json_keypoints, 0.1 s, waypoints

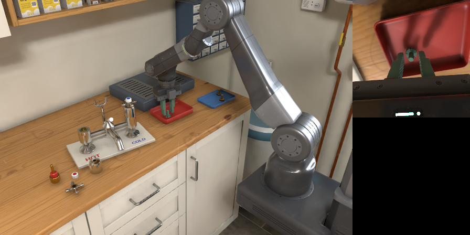R 617 23 32, 0 0 -100, -19 -98 0, 28. Camera -264 785 708, 63 -58 -52, -68 -73 -2
{"arm": {"points": [617.4, 23.3, 151.8, 621.8, 47.0, 31.8, 612.7, -0.6, 31.9]}}

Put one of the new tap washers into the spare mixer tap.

{"arm": {"points": [616.7, 21.6, 169.6, 620.8, 45.1, 49.5, 612.2, -2.7, 49.7]}}
